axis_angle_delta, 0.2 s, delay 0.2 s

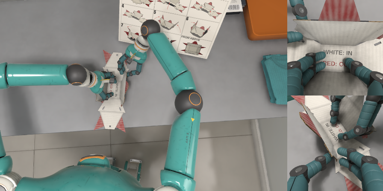R 536 -49 862, -46 40 -79, 46 87 17, 10, tips 0 -14 145, 12 12 146, -12 15 146. L 467 10 841, 7 -38 -92, -100 -2 -7, 38, tips 0 28 145, 12 -27 147, -12 -27 146. Base. Camera 242 -149 1772, 21 2 -98, 8 -100 0

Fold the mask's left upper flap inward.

right position: 0.4 -0.3 0.4; rotation: 0.08 0.99 0.11 0.1; gripper: 1.4; thumb: 0.0 -0.3 0.0; index: 0.0 0.3 0.0; middle: 0.0 -0.1 0.1
left position: -0.1 0.0 -1.1; rotation: 0.19 0.97 -0.14 0.6; gripper: 4.0; thumb: 0.0 0.0 0.0; index: 0.0 0.0 0.0; middle: 0.0 -0.3 0.2
base: 0.0 0.0 0.0
